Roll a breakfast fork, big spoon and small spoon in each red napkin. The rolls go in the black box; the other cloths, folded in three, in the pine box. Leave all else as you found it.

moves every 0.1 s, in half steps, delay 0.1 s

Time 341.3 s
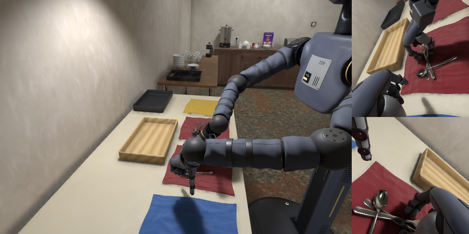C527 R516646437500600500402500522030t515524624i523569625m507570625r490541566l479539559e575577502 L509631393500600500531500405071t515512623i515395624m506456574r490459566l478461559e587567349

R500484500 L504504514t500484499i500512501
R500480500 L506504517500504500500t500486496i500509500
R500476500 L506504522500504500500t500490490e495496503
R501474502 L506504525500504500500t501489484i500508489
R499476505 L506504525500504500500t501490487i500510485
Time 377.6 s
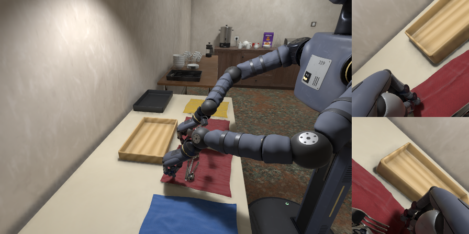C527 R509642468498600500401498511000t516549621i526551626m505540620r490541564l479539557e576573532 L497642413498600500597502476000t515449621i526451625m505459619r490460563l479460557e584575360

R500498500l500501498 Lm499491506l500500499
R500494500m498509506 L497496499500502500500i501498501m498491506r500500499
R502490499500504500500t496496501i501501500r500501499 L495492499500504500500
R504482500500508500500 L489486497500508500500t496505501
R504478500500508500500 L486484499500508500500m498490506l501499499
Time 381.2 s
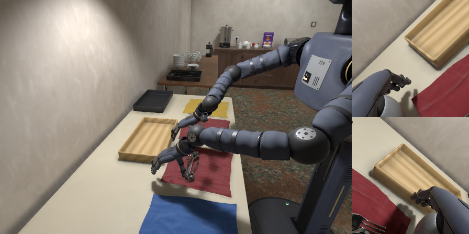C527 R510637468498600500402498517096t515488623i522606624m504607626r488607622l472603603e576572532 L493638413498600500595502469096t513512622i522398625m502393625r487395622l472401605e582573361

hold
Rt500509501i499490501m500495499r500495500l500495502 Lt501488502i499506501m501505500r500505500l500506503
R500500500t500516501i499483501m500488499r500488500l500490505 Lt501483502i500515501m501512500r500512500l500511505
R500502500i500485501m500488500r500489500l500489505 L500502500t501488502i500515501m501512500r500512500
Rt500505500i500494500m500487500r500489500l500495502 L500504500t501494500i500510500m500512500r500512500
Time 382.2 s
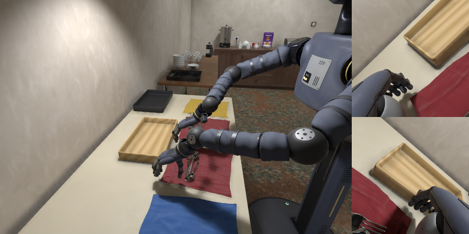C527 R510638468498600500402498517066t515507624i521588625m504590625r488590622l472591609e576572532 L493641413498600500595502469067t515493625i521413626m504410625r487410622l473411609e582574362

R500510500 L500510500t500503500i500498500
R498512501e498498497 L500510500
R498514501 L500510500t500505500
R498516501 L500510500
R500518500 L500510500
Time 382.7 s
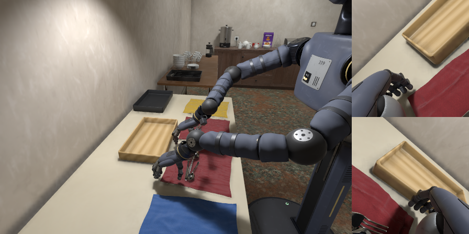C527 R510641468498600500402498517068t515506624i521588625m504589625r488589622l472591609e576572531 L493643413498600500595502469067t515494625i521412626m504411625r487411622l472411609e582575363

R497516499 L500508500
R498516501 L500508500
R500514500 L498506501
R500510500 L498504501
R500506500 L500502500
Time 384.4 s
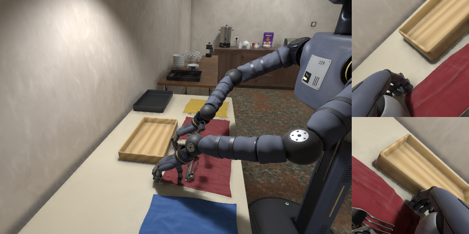C527 R509648468500600500402500517068t515506624i521588625m504589625r488589622l472591609e577576529 L493648413499600501595501469068t515495625i521412626m504412625r487411622l472411609e582577366

R500504500
hold
hold
R502504499t500508500i500491500m500492500r500492500l500492501 L504506500t500492500i500507500m500508500r500508500l500507500
R506504499t500512500i500487500m500488500r500489500l500488501 L506506499t500488500i500511500m500512500r500512500l500511500
R506504499t500512500i500488500m500488500r500488500l500489500 L508506498i500511500m500512500r500512500l500510500
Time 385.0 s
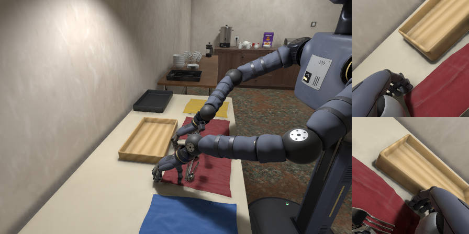C527 R509648468500600500402500517065t515506624i521586625m504587625r488588622l472589609e577576528 L493648413500600500595500469066t515494625i521413626m504413625r487412622l472412610e582577366

R506504499t501511500i500495500r500494500l500492499 L507506496t500489500i500510500r500506500l500503499
R504506500t501503500i500496500m500495500r500495500l500497499 L507506496t500492500i500505500m500505500r500505500l500504500
R505506501t501503500m500496500r500496500l500498500 L507506496t500497500i500504500r500504500
R505506501t501503500l500499500 L506506499t500496500
R507506500t501500500m500500501r500496500l500496500 L506506499t501488497i500509498m500503499r500507500l500507500
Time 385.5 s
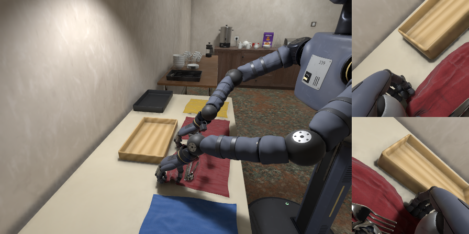C527 R511648467500600500401500517040t515518624i521573625m504574625r488575622l472576609e577576529 L495648413500600500595500469040t515481625i521426626m504426625r487426622l472424609e583577364

R507506500t501513498i500493499m500497499r500494500l500494500 L508506498t502476493i499515496m500507498
R507506500t502525494i500486497m500493498r500494500l500494500 L507506496t502474492i499516496m500508498r500506500l500506500
R507504500t502526493i500485497m500491498 L505504497t501489498i500507499m500505500r500504500l500504500
R507504500t501513496i500492498r500495500l500495500 L505502497t500502502i500501501r500505500l500505500
Rt500499501i500498500m500496500r500494500l500495500 Lt499509504i500498502m500501501r500505500l500505500
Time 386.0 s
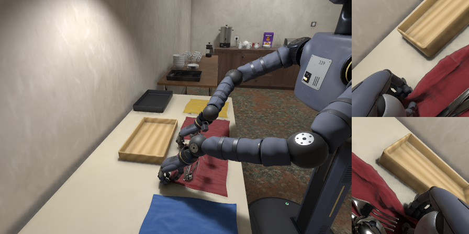C527 R512648467500600500402500517008t516540620i521560623m504567624r488567622l472569609e577577530 L496648412500600500595500469003t517457618i520442622m504435623r487434622l472432609e584577363

Rt499492504i500501502m500498501r500494500l500494500 Lt499508503r500505500l500505500
Rt499491504i500502502r500496500 Lt499507502i500499501m500501501r500504500
Rr500496500l500496500 Lm500501501l500503500
R500502500499500498500t499495502m500499501r500496500l500497500 Lt500504501i500498501r500502500
Rt499495502 Lt500503501
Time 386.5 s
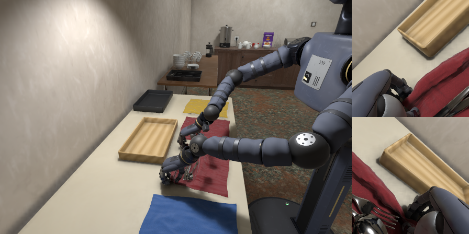C527 R513648467499600500402499517009t516536622i521559624m504563624r488560622l472562609e578577530 L497648412500600500595500469014t515467623i520440624m504436624r487440622l472438609e584577362

Rl501498500 Lt500503501
hold
Ri500500501m500499500r500499500
Rt500497501l500499500
Rt500498500i500499500m500499500 Lt500501500l500501500
Rt501507498i500495498m500497499r500499500l500498500 L502504499t501492498i500504499m500503499
R503504498t502517494i500490496m500494498 L504504500t502483495i500509498m500505499
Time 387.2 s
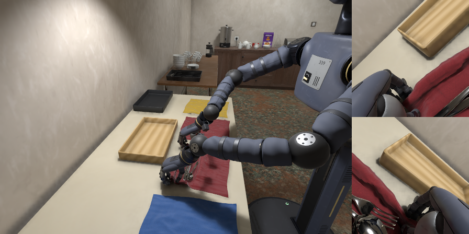C527 R513648467500600500402500517011t515534623i521560625m504561625r488556622l473558609e578577530 L497648412500600500595500469016t515469623i520440625m504436625r487442622l472440609e584577362

R504504500t503524490i499487495m500492497 L506504499t502476491i500513495m500507497r500501500
R504502500t502518493r500499500 L506504499i500510496m500506498r500502500l501501500
Rt502516493i499490497 L505502497t502485494i499510497m500505499r500503500l501502500
R504502500t503515493i500488496m500497499r499498500l500499500 L505502497
Rt503516493r499497500l500498500 Li499512496m501503500r500502500l500502500
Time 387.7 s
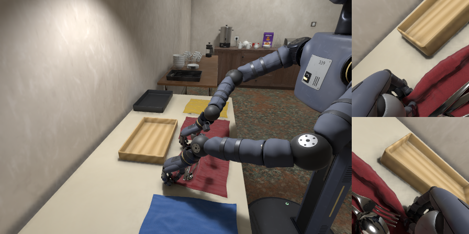C527 R514648467500600500401500517000t515544621i520556624m504554623r488555622l473557609e578577530 L498648411500600500595500469000t515456620i521444624m504444623r487444622l473442609e585577361

Ri499487495m501496499l500497500 Lt502485494i500514495m501504499r500503500l500503500
hold
Rt502517492i498486495m500496499r500499500 Lt502484493m500505498r500503500l500503500
Ri499486495m500496499l500499500 Li498515495
Rr500499500 Lt502484493i498515494m500504499l500502500
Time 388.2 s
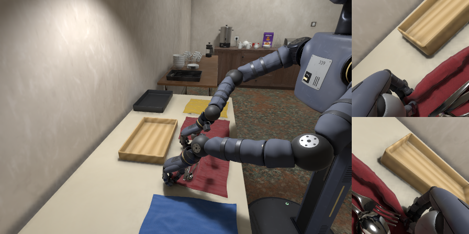C527 R514648467500600500402500517000t515544621i520555625m504553623r487552622l472553609e578577531 L498648411500600500595500469000t516455621i522444625m504446623r487448622l473446609e585577360

Rt503518492i500485495m500495499r500498500l500499500 Lt502483492i498516494m500504499r500501500
Ri500485494l500499500 L500506500r500502500l500501500
Rt503519491l500499500 Lt502482492m500504499l500501500
Rt503520491i499485494m501495498r501498500l500498500 Li499517494l500501500
Li499517493l500501500
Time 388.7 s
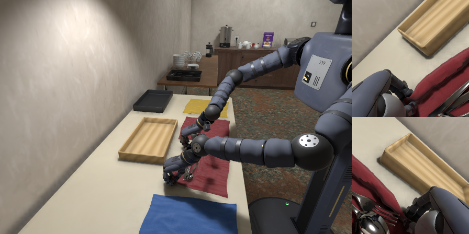C527 R514648467500600500402500517000t516544622i522554625m504552624r487550622l472552609e578577531 L498648411500600500595500469000t515456621i520444626m504448623r487450622l472447609e585577361

R499502498500500500500 L502504499498500501500t503481491m501505498r500501500l500502500
R501500497501500502500t502521490i497484493m500494497 L502502499499500503500t503480491i499518493
R501494497501500506500l500499500 L502496496501500506500i500518493r500501500
R503488498501500509500e497494507 L504490495502500508500e508496481
R504484500502500511500 L506484499503500510500t504479490m500505498r500501500
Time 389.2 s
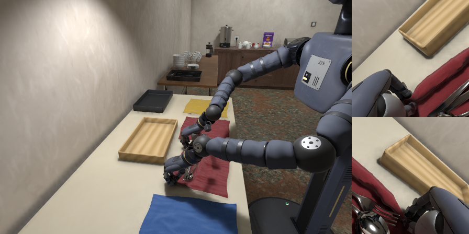C527 R514647467497600501402497518000t516544622i522554626m504552624r488548622l472550609e578577531 L499647411497600501595503469000t515456622i519444626m504448624r487451622l472450609e586578359

R504482500502500511500 L506482499503500510500i500519492l500501500
R503484501502500511500 L509484499503500510500
R503484501501500509500 L506484499503500510500r500501500
R503488498501500506500 L504488500504500507500
R502492499503500505500 L504492500502500503500
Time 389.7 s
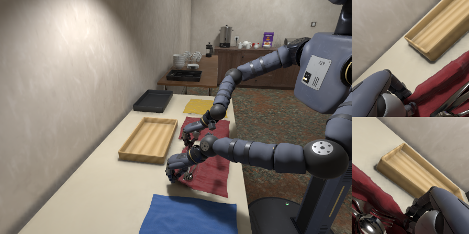C527 R515643467488599502402488517000t516544622i521554626m503552624r488548622l472550609e578576533 L500643411488599504594513469000t514456622i516444626m504449624r487452622l472451609e590578354

hold
hold
hold
hold
hold
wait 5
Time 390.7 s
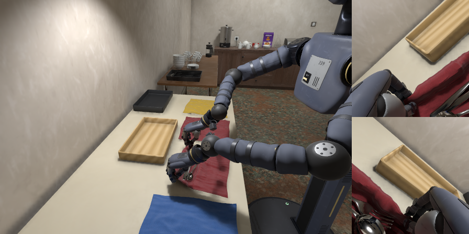C527 R515642467486599503403486517000t516544622i521555626m503552624r488548622l472550609e578576533 L500642411487599504594513469000t514456622i517444626m504449624r487453622l472451609e591578353

hold
hold
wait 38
R502498499498500501500 L502498499499500503500
R503496501499500503500 L503496498500498504500
R504494500501500506500 L506494499502498508500
